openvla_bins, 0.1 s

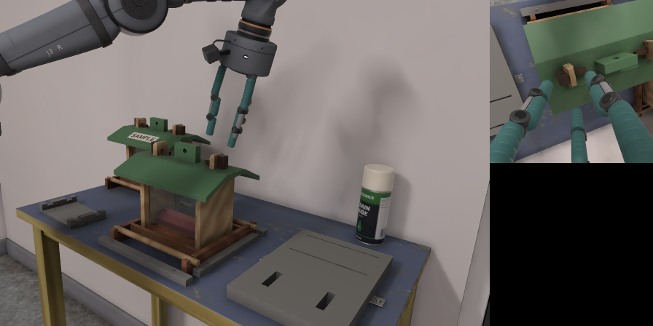R -39 -62 770, -27 87 40, -96 -28 -2, 52. Base. Camera 385, 5 -97 -26

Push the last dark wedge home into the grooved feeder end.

120 119 120 129 128 130 104 128 128 128
